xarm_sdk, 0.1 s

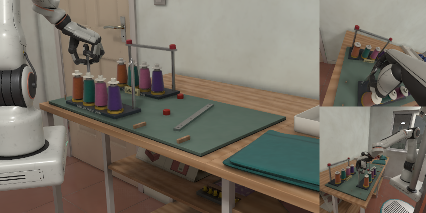R 270 547 155, 1 16 -99, 99 10 3, 0, tips 25 52 154, 26 80 156, 9 65 89, -14 61 79, -31 60 72. Base. Camera 281 -1173 466, 15 95 -28, 99 -17 -3
arm.set_servo_cartesian([269.6, 546.5, 154.8, 178.4, -9.0, 95.9])
arm.set_gripper_position(0)
arm.move_thumb(25.2, 52.4, 153.9)
arm.move_index(25.8, 80.1, 156.5)
arm.move_middle(9.4, 64.5, 88.9)
arm.move_ring(-14.3, 60.9, 79.4)
arm.move_little(-31.2, 59.7, 71.9)
base.move(0.0, 0.0, 0.0)

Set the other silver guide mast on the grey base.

arm.set_servo_cartesian([267.5, 547.0, 154.0, 177.8, -8.4, 74.0])
arm.move_thumb(25.7, 57.3, 151.6)
arm.move_index(27.0, 73.6, 153.4)
arm.move_middle(9.4, 64.6, 88.8)
arm.move_ring(-14.5, 61.3, 78.9)
arm.move_little(-30.5, 59.6, 72.0)
base.move(0.0, 0.1, 0.0)
